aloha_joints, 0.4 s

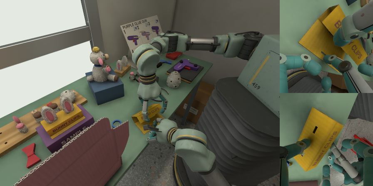R joints 86 24 -80 88 -119 111 89, 511 -59 66, -12 20 -97, -48 84 24, 74, tips 0 -45 147, 39 22 146, -39 22 146. L joints 40 21 -39 110 -142 90 -45, 494 -27 12, 20 -75 -64, 16 -61 77, 10, tips 0 1 147, 17 -10 108, -17 -10 108. Torso joints 255. Base. Camera 617 318 516, -11 -74 -66, -99 12 2
[0.697, 0.373, -0.678, 1.917, -2.472, 1.565, -0.789, 0.07, 0.000, 0.001, 0.147, 0.017, -0.010, 0.108, -0.017, -0.010, 0.108, 1.499, 0.422, -1.394, 1.538, -2.072, 1.931, 1.547, 0.52, 0.000, -0.045, 0.147, 0.039, 0.022, 0.146, -0.039, 0.022, 0.146, 0.255, 0.000, 0.000, 0.000]

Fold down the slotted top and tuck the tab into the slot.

[0.694, 0.373, -0.683, 1.911, -2.475, 1.567, -0.791, 0.10, 0.000, -0.008, 0.142, 0.016, -0.010, 0.108, -0.017, -0.009, 0.109, 1.476, 0.422, -1.368, 1.537, -2.048, 1.916, 1.551, 0.51, 0.000, -0.042, 0.146, 0.039, 0.022, 0.146, -0.039, 0.022, 0.146, 0.255, 0.000, 0.000, 0.000]
